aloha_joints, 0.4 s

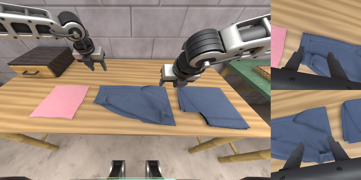R joints 124 43 -120 131 -101 68 -90, 405 -147 1002, 43 0 -90, -2 -100 0, 57. L joints 117 42 -118 102 -89 66 -122, 515 190 1006, 34 -1 -94, -1 -100 0, 55. Torso joints 407. Base. Head 0 48. Camera 119 0 1278, 67 0 -74, 0 -100 0
[2.048, 0.732, -2.062, 1.789, -1.554, 1.150, -2.124, 0.50, 2.164, 0.743, -2.089, 2.289, -1.767, 1.191, -1.568, 0.52, 0.407, 0.000, 0.000, 0.000, 0.001, 0.839]

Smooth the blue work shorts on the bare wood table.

[1.956, 0.656, -2.046, 1.598, -1.389, 1.232, -2.286, 0.47, 2.104, 0.732, -2.113, 2.143, -1.558, 1.170, -1.776, 0.49, 0.406, 0.000, 0.000, 0.000, 0.001, 0.839]
